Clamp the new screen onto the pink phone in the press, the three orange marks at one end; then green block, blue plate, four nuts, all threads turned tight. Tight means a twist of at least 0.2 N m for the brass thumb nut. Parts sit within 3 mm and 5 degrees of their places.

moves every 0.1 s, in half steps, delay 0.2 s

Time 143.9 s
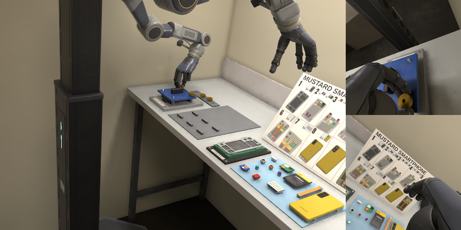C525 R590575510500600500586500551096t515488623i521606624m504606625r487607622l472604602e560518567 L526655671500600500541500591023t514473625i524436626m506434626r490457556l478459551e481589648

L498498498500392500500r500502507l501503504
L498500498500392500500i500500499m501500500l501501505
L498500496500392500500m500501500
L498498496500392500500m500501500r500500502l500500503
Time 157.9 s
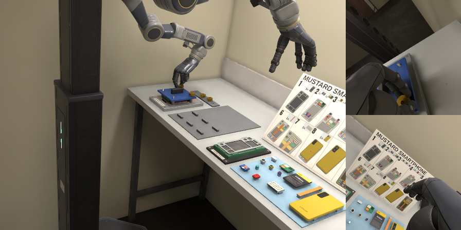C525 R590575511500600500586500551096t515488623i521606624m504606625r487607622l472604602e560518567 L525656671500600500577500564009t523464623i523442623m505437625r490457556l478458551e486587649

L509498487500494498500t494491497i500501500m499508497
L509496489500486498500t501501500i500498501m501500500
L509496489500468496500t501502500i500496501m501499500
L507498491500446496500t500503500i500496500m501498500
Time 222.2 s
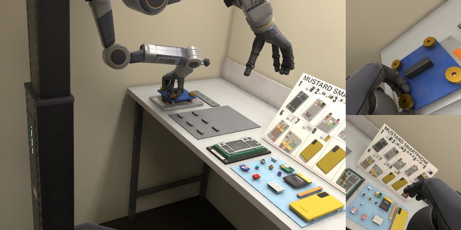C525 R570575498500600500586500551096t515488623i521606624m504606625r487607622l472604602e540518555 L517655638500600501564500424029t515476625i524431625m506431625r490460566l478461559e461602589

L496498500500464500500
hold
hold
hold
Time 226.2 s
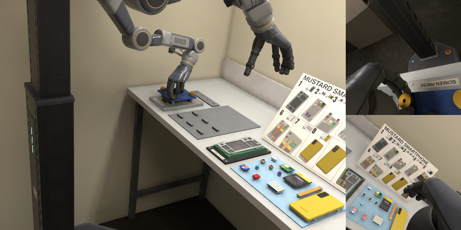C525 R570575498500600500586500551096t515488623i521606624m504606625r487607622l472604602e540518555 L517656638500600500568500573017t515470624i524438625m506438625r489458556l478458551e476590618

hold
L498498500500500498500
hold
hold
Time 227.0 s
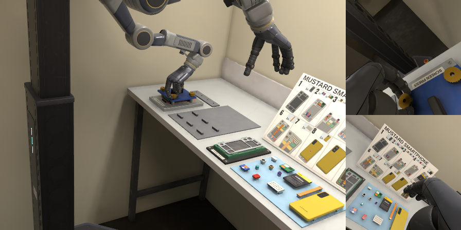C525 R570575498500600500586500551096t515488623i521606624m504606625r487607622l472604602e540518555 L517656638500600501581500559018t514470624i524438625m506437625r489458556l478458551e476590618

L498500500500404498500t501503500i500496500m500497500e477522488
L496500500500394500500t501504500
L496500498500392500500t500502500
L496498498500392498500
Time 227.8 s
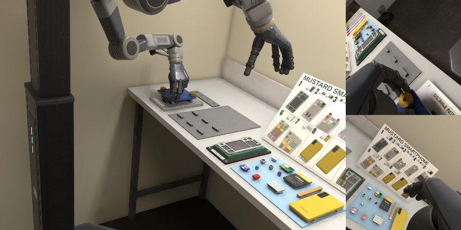C525 R570575498500600500586500551096t515488623i521606624m504606625r487607622l472604602e540518555 L517656638500600500450500587027t515475624i524433626m507432626r489458556l478458552e457603603

L498500498500400500500l500500503
L498500498500406498500r500500504
L500500498500414498500r500500502l500500502
L500500498500422500500r500500502
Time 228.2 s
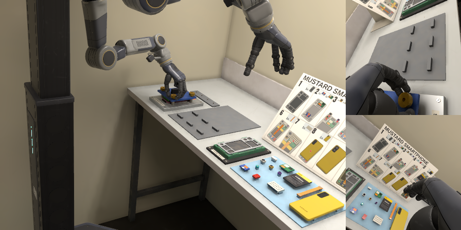C525 R570575498500600500586500551096t515488623i521606624m504606625r487607622l472604602e540518555 L517656638499600500406499534028t515475624i524432626m507431625r490460563l478460556e441608595

L500500498500426500500
L500500496500428498500i499499500
L500500496500428498500l501500501
L500500498500426500500
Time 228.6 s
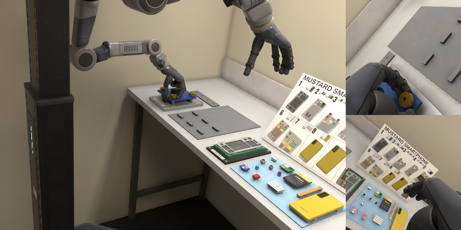C525 R570575498500600500586500551096t515488623i521606624m504606625r487607622l472604602e540518555 L517656638499600500406499466028t515475624i524432626m507431625r490460565l478460558e422608595

L498500498500420500500
L500498500500412500500l500501501
L500498502500404500500i501500500
L500498502500396500500e590498476
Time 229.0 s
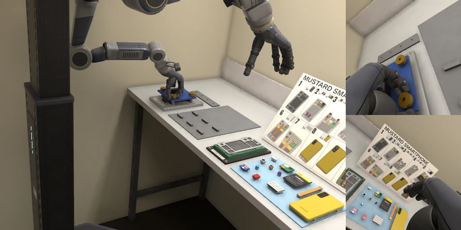C525 R570575498500600500586500551096t515488623i521606624m504606625r487607622l472604602e540518555 L517656637500600500434500425028t515475624i523432625m507431625r490460566l479460559e423608596

L500498500500390500500
L496500498500388502500l501500500
L498500502500390500500
L498500502500392500500
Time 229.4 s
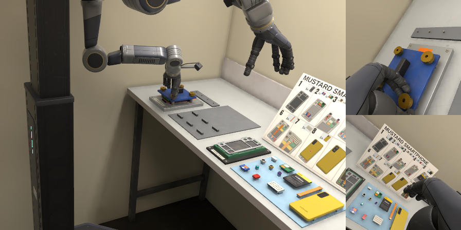C525 R570575498500600500586500551096t515488623i521606624m504606625r487607622l472604602e540518555 L518656637501600500505500400028t515475624i524432625m507432625r490460566l478461560e441608592

L498498502500394500500
L498498500500402500500
L498498500500422500500
L498498500500460500500
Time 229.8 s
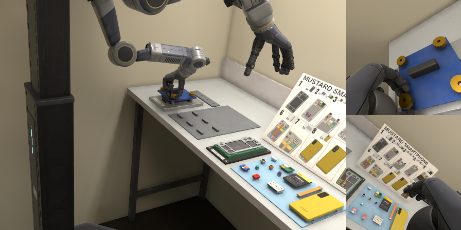C525 R570575498500600500586500551096t515488623i521606624m504606625r487607622l472604602e540518555 L518656638500600501583500444028t515475624i524432625m507431625r490460566l479461560e471596590

hold
L496498500
L496498500500500498500
hold
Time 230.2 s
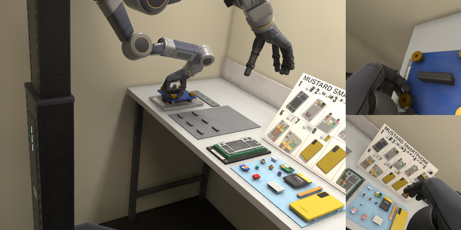C525 R570575498500600500586500551096t515488623i521606624m504606625r487607622l472604602e540518555 L518656638500600500595500468028t515475624i524432625m507431625r490460566l479461560e476593592

hold
L498500502500502500500t500494500i499507500m500506500
L498500502500504500500t500489500i499512500m500511500
L496500500500506500500i500509500m500511500
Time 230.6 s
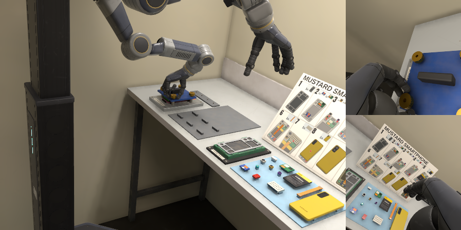C525 R570575498500600500586500551096t515488623i521606624m504606625r487607622l472604602e540518555 L518656638500600500595500468028t515475624i524432625m507431625r490460566l479461560e476593592

L496500500500510500500t501493498i499503499m500502499l500500499
L498500500500520500500t502480492i498507496m499507495r500500497l500500497
L498500500500532500500t504468485i497513493m499512492l501500497
L498500500500550500500i498514494r500500497
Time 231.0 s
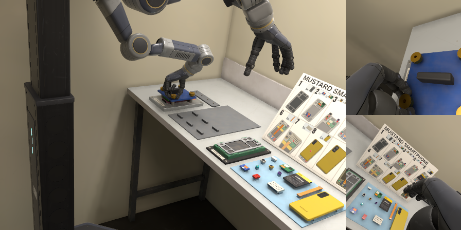C525 R570575498500600500586500551096t515488623i521606624m504606625r487607622l472604602e540518555 L517655638500600500593500463019t515471625i524438626m507437626r490460566l479461560e475594591

L496498500500570500500t502471488i498515495m500513495r500500497l501499497
L494498501500590500500t502469487i498517494m499515494e413542490
L494500501500602500500r500500497
L496500500500608500500r500499497l500500498
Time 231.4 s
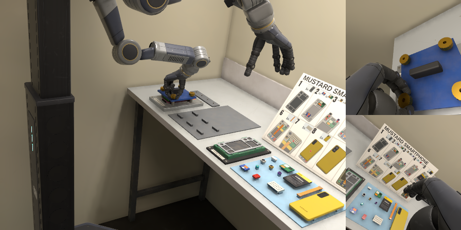C525 R570575498500600500586500551096t515488623i521606624m504606625r487607622l472604602e540518555 L518656638500600500567500425017t516469624i524437625m506436624r490460562l479460556e459602588

L496500500500610500500t502468486m500513494l500500498
L496500502500610500500
L496500502498608498500r500499498l500499498
L496500502498598498500
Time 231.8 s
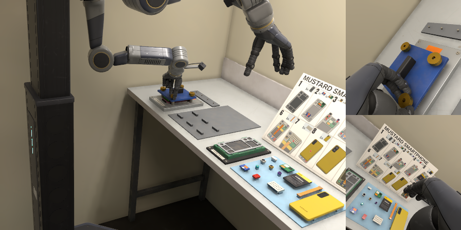C525 R570575498500600500586500551096t515488623i521606624m504606625r487607622l472604602e540518555 L518656638499600500490500400016t516469624i525438625m505437624r490459559l479460553e435608594

L496500500500590498500
L496500500500582498500r500499499l500499499
L496500502500576500500
L496500502500574500500
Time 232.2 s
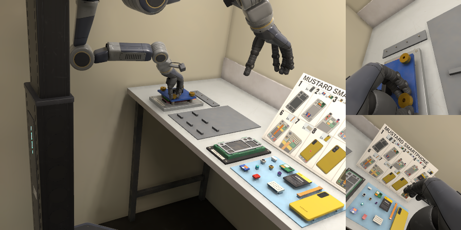C525 R570575498500600500586500551096t515488623i521606624m504606625r487607622l472604602e540518555 L517656637499600500426499433016t515469624i525438625m505437624r490458557l478459552e422608596

L498500502500574498500
L498500502498574498500
L498500502498574500500
L498500502498582500500
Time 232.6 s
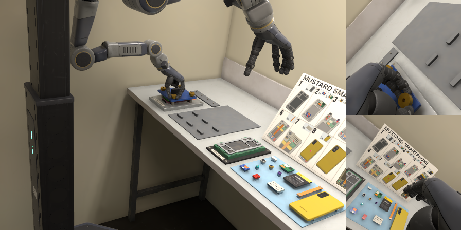C525 R570575498500600500586500551096t515488623i521606624m504606625r487607622l472604602e540518555 L517656638499600500401499483016t515469624i525438625m505437624r490458556l478458551e428608594

L498500502498594498500e614488512
L500500502498602498500
L500498500500606500500
L500498502500610500500
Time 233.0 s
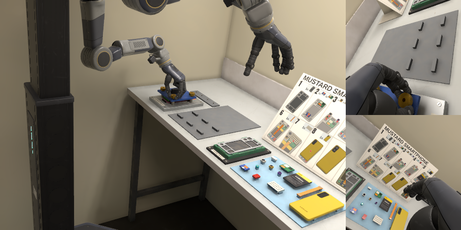C525 R570575498500600500586500551096t515488623i521606624m504606625r487607622l472604602e540518555 L517656638499600500408499539016t515469624i525438625m505437624r490458556l478458551e443607595

L500498502498610500500
L500498500498610500500
L502498500500610502500
L500498498500610502500
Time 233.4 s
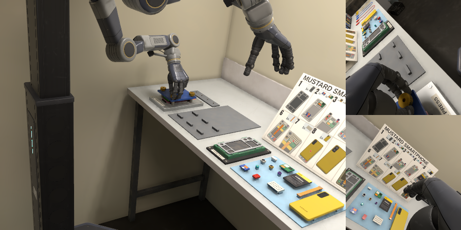C525 R570575499500600500586500551096t515488623i521606624m504606625r487607622l472604602e540518555 L517656638500600500475500597016t516469624i525438625m505437624r490458556l478458551e466598611

L500498498500610500500t497469486i496517494m501512495r500499499
L498498498500604500500
L500498498500592500500t491470487
L500500498500568502500t489471487
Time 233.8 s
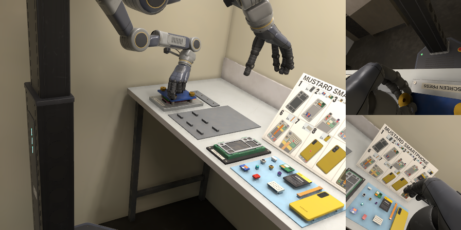C525 R570575499500600500586500551096t515488623i521606624m504606625r487607622l472604602e540518555 L518656638500600500555500584014t524467623i524437625m505438624r490457556l478458551e475590618

L502498496500534500500
Lt486473488i498514495m499514494
hold
Lt484474487i499513495
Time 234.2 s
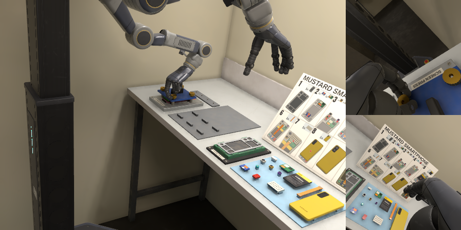C525 R569575499500600500586500551096t515488623i521606624m504606625r487607622l472604602e540518555 L517656638499600500583501556010t525464623i523441625m506438624r490457556l478458551e476589618

L504498496500496498500t493486495i499507498m500508497
L504498496500488498500t500499500i500501500m501501500
L504496496502472500500t501502500i499497500m501499500
L504498498502452500500t501503500i499497500m501498500
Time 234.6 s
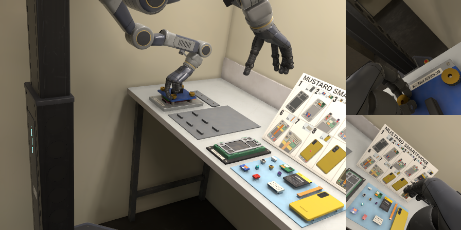C525 R570575499500600500586500551096t515488623i521606624m504606625r487607622l472604602e540518555 L517656639500600500582501557010t524464623i524442625m505437625r490457556l478458551e476589618

L502498498500430498500t500503499i499497499m500497499e492508497
L500498498500406498500t497506500i499496499m500496499r500501502l500501501
L498498500500400500500t493507501i500496500m500496500r500502504l500502504
L496498500500416500500t491507501i500496500m500499500r500503505l501503504
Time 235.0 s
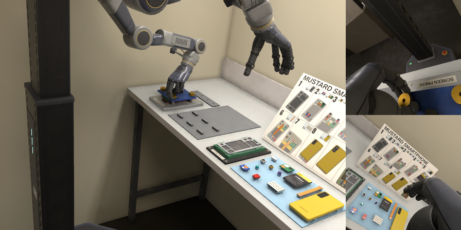C525 R570575498500600500586500551096t515488623i521606624m504606625r487607622l472604602e540518555 L518656638500600500542500591020t525469623i523435625m506433624r490457556l478458551e473592617

L496498500500442500500t493504501i501497501m500500501r500501506l501501505
L498500500500472500500t496501500i501499500
Lt498500500r500500502l500500503
Li500501500r500500502l500501502
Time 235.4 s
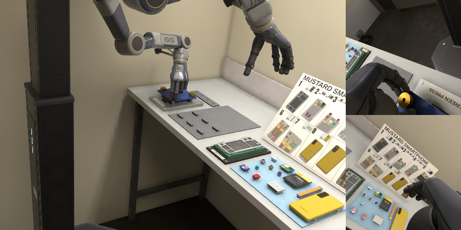C525 R570575498500600500586500551096t515488623i521606624m504606625r487607622l472604602e540518555 L517656638500600500498500600029t517475624i523431625m506431625r490460562l479461556e468596613

Lr500500502l500500502
Lt499498500i500502500m500504500r500500503l501500502
L498496496500502500500t499489500i500510500m500512500
L497496494500504500500i500511500
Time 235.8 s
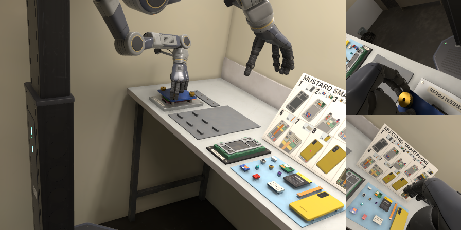C525 R570575498500600500586500551096t515488623i521606624m504606625r487607622l472604602e540518555 L517656638500600500497500600029t516475624i524432625m506431625r490459565l478461559e468597613

L498498496500508500500t500496500i500503500m500501499
L496498498500510500500t501489496i499502498m500504496r500500498l500500499
L496500500500518500500t503476490i498507496m500509494r500500497l500500497
L498500498500528500500t502478491
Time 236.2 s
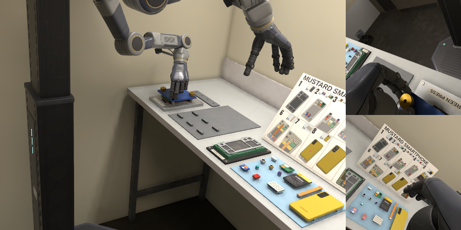C525 R570575498500600500586500551096t515488623i521606624m504606625r487607622l472604602e540518555 L517655638500600500502500600020t515471625i524437626m506437625r490459566l479461560e468596613

L498498498500540500500t502477491i498510496m500511495r500500497l501500497
L498498496500552500500t501475490i498512496m500512495r500500497l501499497
L498498496500576500500t500472488i498514495m499513494
L496498496500594500500t497472488r499500497l500500498
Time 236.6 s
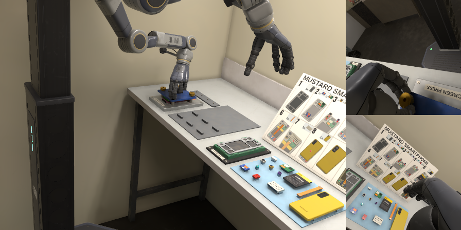C525 R570575498500600500586500551096t515488623i521606624m504606625r487607622l472604602e540518555 L518656638500600500531500595017t520469624i523436625m506438624r491459562l479461556e472593616

L498498496500586500500t495472488m500511495r499500497l500500498
L499498494500566500500t492473489i498512496l500500498
L499498494500538500500r500499497l500499498
Lt490473488
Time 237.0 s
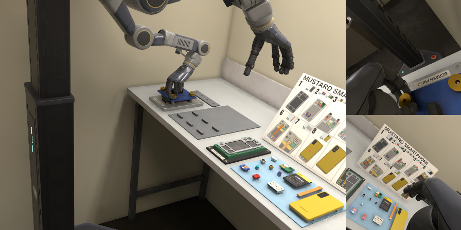C525 R570575498500600500586500551096t515488623i521606624m504606625r487607622l472604602e540518555 L518656637500600500580500560015t523468623i523437625m505439624r490460559l479460553e476589618

L496498498
Lt489472488m500509496r500499499l500499499
Lt494478491i499511496m500507497
Lt496491498i500504499m500503499
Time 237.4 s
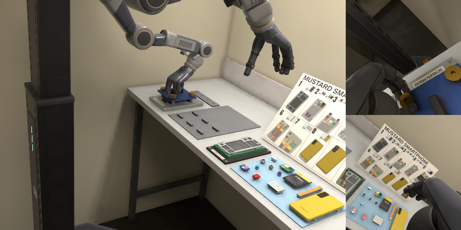C525 R570575498500600500586500551096t515488623i521606624m504606625r487607622l472604602e540518555 L518656637500600500583500555015t522468623i523436625m506440624r490459557l478459552e476589617

Lt501501500i500499500m500499500r500501500l500501501
Lt500502500i500498500m500498500
Lt500503500i500497500m500496500
Lt499503500i500496500m500496500
Lt495512500i500488500m501487500r500500503l501500502
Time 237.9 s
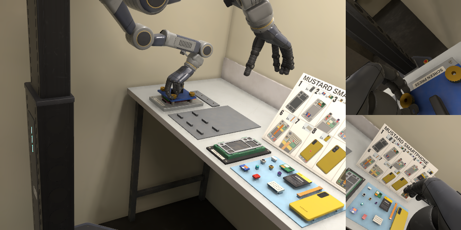C525 R570575498500600500586500551096t515488623i521606624m504606625r487607622l472604602e540518555 L518656637500600500583500555021t524472624i523434625m505437624r490459557l478460552e476589617

Lt493519500i500482500m501481501r500501504l501502503
Li500486500m501483501r500500507l501501505
Lt496509500r500500505
Lr500500504l500500503
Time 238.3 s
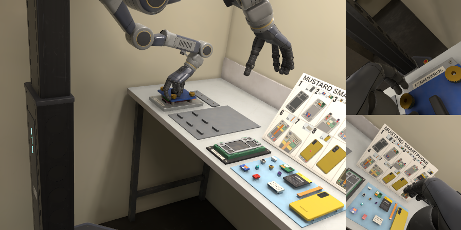C525 R570575498500600500586500551096t515488623i521606624m504606625r487607622l472604602e540518555 L518656637500600500583500555054t518488624i523418625m506420625r490460561l479461555e476589617

Lt498500500m500498500l500500502
Lr500500502l500500502
hold
L498496500
L498484498500498500500
L498470500500496500500
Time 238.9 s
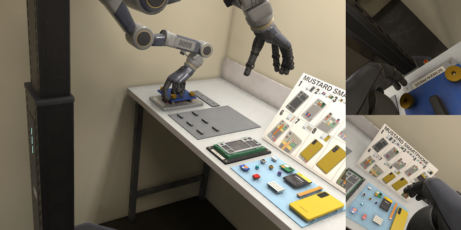C525 R570575498500600500586500551096t515488623i521606624m504606625r487607622l472604602e540518555 L518656637500600500583500555059t515490624i523416625m506416625r490460566l479461559e476589617

L498472500500488500500e490502521
L496482498500482500500e480500542
L494490499500480500500e480498544
L496490500498480500500e485496533
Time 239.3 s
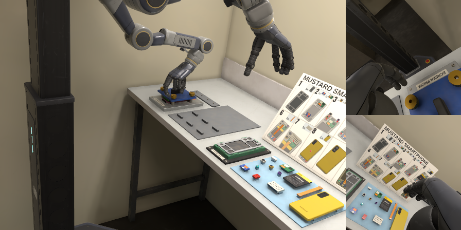C525 R570575498500600500586500551096t515488623i521606624m504606625r487607622l472604602e540518555 L518651637500600500581500559059t515490624i523416625m506415625r490460566l479461559e475590619

L496488500498478500500e488496523
L498486500500478500500e489498517
L498488498500480500500e489498515
L498480498500466498500e481504514
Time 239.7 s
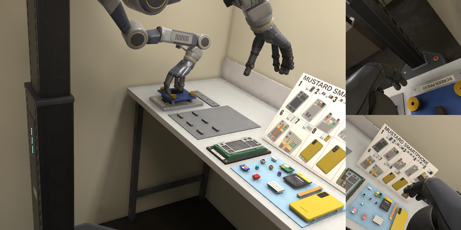C525 R570575498500600500586500551096t515488623i521606624m504606625r487607622l472604602e540518555 L518649637499600500570501571059t515490624i523416625m506415625r490460566l479461559e471590626

L498468498500442498500e469514511
L500462496500426500500e464522501
L501460492500422500500
L503458490500420500500
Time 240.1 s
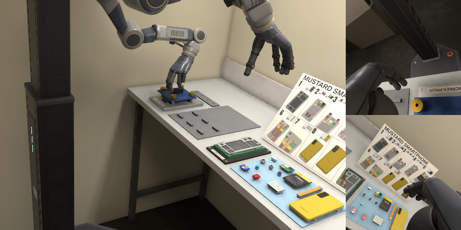C525 R570575498500600500586500551096t515488623i521606624m504606625r487607622l472604602e540518555 L518644637500600500547500588059t515490624i523416625m506415625r490460566l479461559e465592629

L505460488500420500500
L505464486500430500500
L505468486500444500500
L505478490500464500500
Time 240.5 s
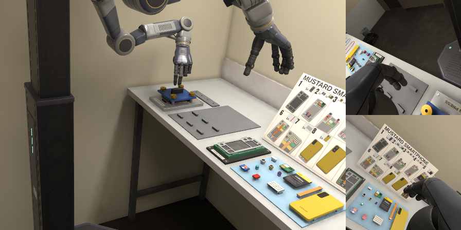C525 R570575498500600500586500551096t515488623i521606624m504606625r487607622l472604602e540518555 L519635635500600500488500599059t515490624i523416625m506415625r490460566l479461559e457599623

L501490494500484500500
hold
hold
hold
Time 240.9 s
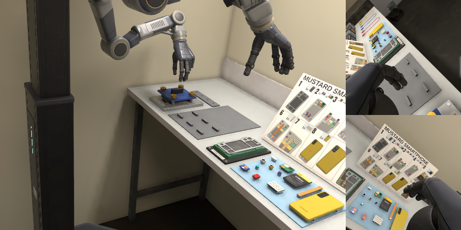C525 R570575498500600500586500551096t515488623i521606624m504606625r487607622l472604602e540518555 L520630633500600500459500591059t515490624i523416625m506415625r490460566l479461559e453602619

hold
hold
hold
hold
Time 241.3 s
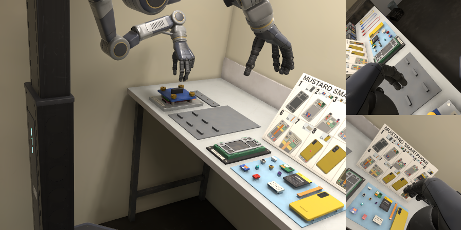C525 R570575498500600500586500551096t515488623i521606624m504606625r487607622l472604602e540518555 L520631633500600500459500591059t515490624i523416625m506415625r490460566l479461559e453602618

hold
hold
hold
hold
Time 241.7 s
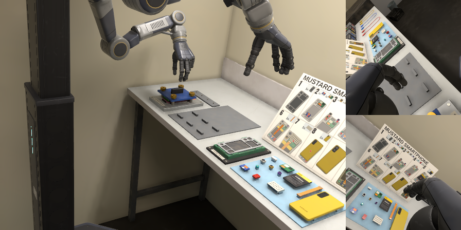C525 R570575498500600500586500551096t515488623i521606624m504606625r487607622l472604602e540518555 L520630633500600500459500591059t515490624i523416625m506415625r490460566l479461559e453602618

done
